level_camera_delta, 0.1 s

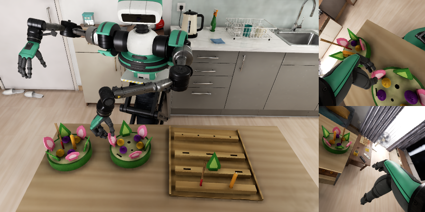R -592 538 987, 0 100 0, -26 0 -97, 96, tips 15 -12 123, 21 106 124, 4 106 125, -13 107 122, -28 104 102. L -204 705 719, 37 92 -9, 90 -38 -21, 21, tips 15 -29 124, 24 -64 125, 6 -65 126, -10 -41 62, -22 -40 57. Base. Camera 1630, 2 60 80, 100 -3 0

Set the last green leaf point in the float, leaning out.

R500500500 L495461501500501499503t500502500i500498500m500499500r500500502l500500501 B500500500
